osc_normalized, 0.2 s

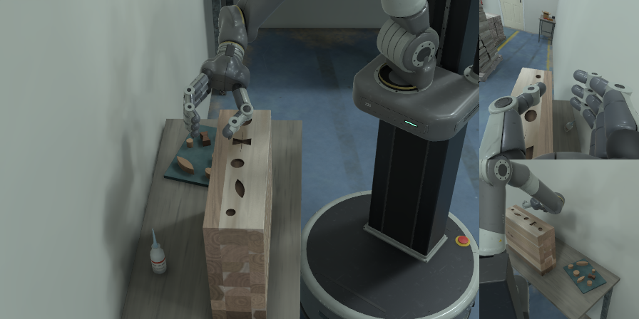R 618 -148 430, 84 43 -32, 51 -84 18, 48, tips 0 -37 176, 30 35 178, 0 35 178, -30 35 178. Base. Camera 1491 729 1444, -55 -50 -67, -65 76 -4

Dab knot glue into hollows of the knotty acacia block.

[0.024, -0.082, -0.038, 0.133, 0.089, -0.230, 0.37, 0.000, 0.000, 0.000, 0.000, 0.000, 0.000, 0.000, 0.000, 0.000, 0.000, 0.000, 0.000, 0.000, 0.000, 0.000]
